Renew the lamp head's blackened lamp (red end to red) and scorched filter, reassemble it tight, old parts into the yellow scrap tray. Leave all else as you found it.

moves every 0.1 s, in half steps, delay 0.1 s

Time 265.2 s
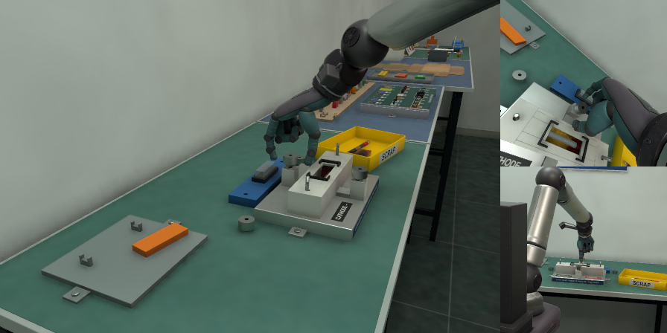C521 R518566434500600500410500543035t515513624i515583625m506544569r490542561l478540555e601472371

Rr500498503l501498503
Rr500500502
Rr500500502l500500502
Rm500500501
hold
Rl500501501
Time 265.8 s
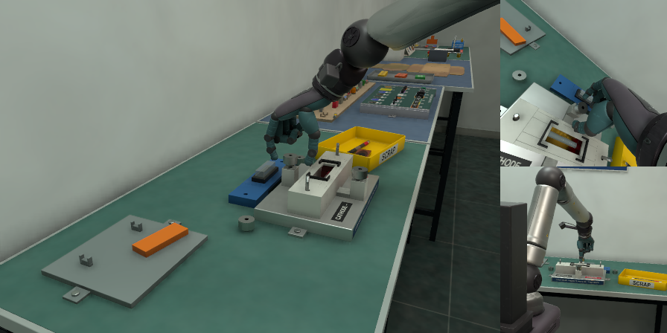C521 R518566434500600500410500543034t515513624i515580625m506544574r490540566l478539559e601472371

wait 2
R524500500
R559502500
R579502496
R571502489
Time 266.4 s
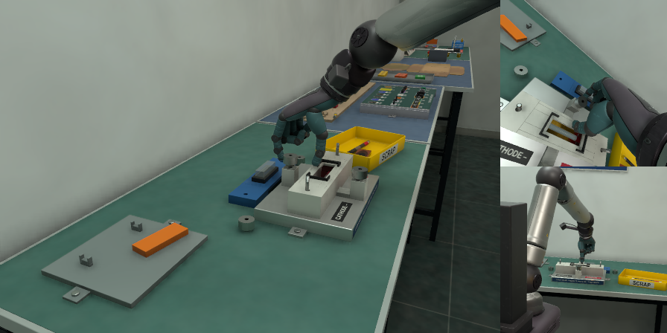C521 R523566434500600501410500544035t515513624i515583625m506544574r490540566l478539559e604471371

R544502476498500500500
R516500463i501493501
R487500460
R463500464i501498501
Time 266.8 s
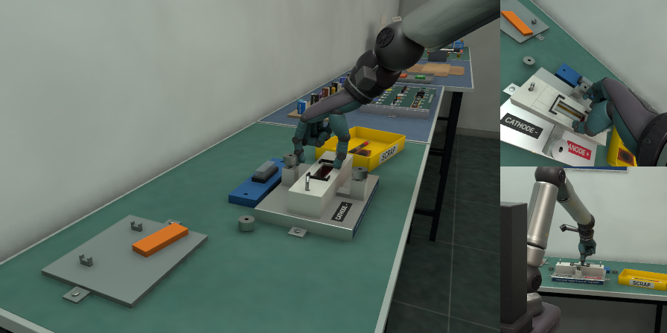C521 R530566429499600500410499544032t515513624i514577625m506544574r490540566l478539559e610468368

R451502478
R450504495i501506500
R466502516i500510500
R488500533i500510500
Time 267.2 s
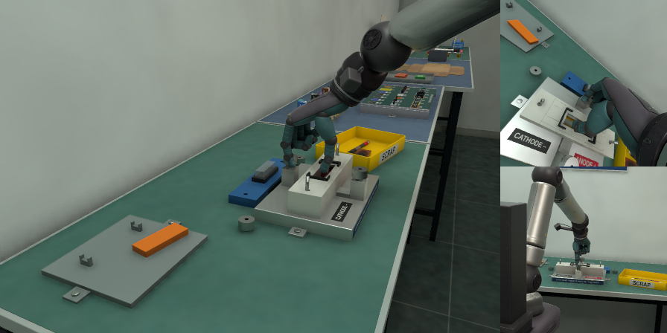C521 R522567427500600500410500543031t515513624i516576625m506544574r490540566l478539559e605469368

R515498538i499508500
R537498538i498507500
R551500525i498501500
R554500507i498494500
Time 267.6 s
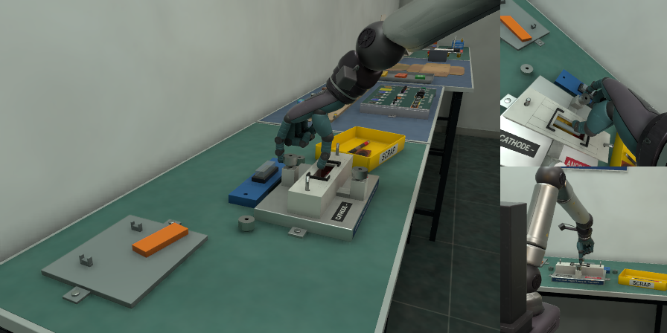C521 R526566433500600500410500543040t515513624i515592625m506544574r490540566l478539559e607470371

R538500483i499489500
R516498467i500488500
R487500460i501490500
R463500464
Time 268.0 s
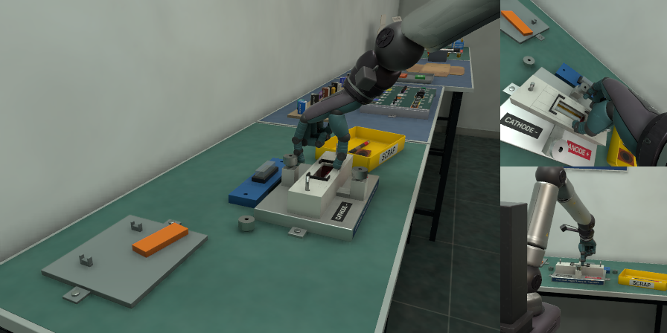C521 R530566430499600500410499544033t515513624i513578625m506544574r490540566l478539559e610468368

R451500476i502498501
R450502495i501504501
R466502516i500509501
R490500534i500510500
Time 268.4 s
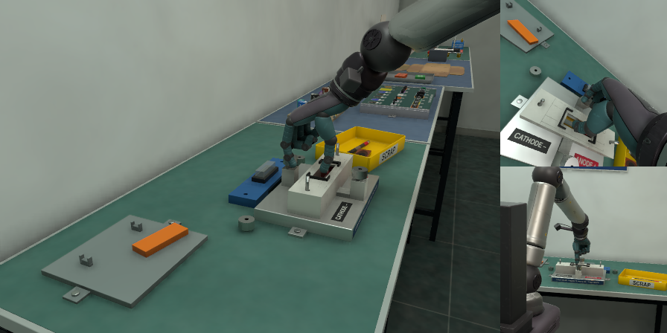C521 R522567427500600500410500543030t515513624i516573625m506544574r490540566l478539559e606469368

R515498540i500509500
R537498538i499508500
R552498527i498503500
R554500507i498495500
